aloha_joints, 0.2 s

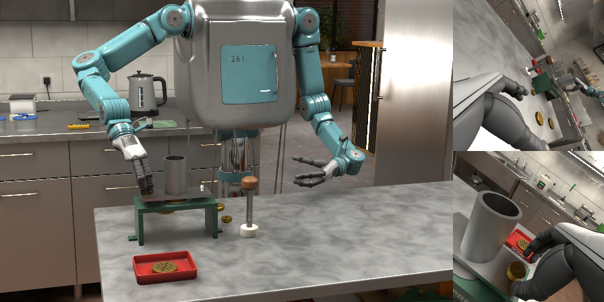R joints 11 63 -26 86 63 -28 14, 478 -451 138, 16 17 -97, 99 -6 16, 45, tips 14 17 124, 22 77 125, 4 77 125. L joints 3 8 -4 63 101 -77 -7, 326 69 97, -37 -92 13, -87 39 31, 96, tips 15 12 123, 21 -106 124, 4 -106 125. Torso joints 515. Base. Camera 1804 -780 556, -90 37 -23, 38 92 1
[0.049, 0.146, -0.067, 1.094, 1.755, -1.338, -0.114, 1.00, 0.015, 0.012, 0.123, 0.021, -0.106, 0.124, 0.004, -0.106, 0.125, 0.184, 1.101, -0.446, 1.503, 1.100, -0.488, 0.253, 0.47, 0.014, 0.017, 0.124, 0.022, 0.077, 0.125, 0.004, 0.077, 0.125, 0.515, 0.000, 0.000, 0.000]

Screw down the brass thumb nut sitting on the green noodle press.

[0.048, 0.147, -0.067, 1.097, 1.754, -1.337, -0.112, 1.00, 0.015, 0.012, 0.123, 0.021, -0.106, 0.124, 0.004, -0.106, 0.125, 0.184, 1.116, -0.467, 1.526, 1.071, -0.478, 0.303, 0.48, 0.015, 0.016, 0.124, 0.022, 0.077, 0.125, 0.004, 0.077, 0.125, 0.514, 0.000, 0.000, 0.000]
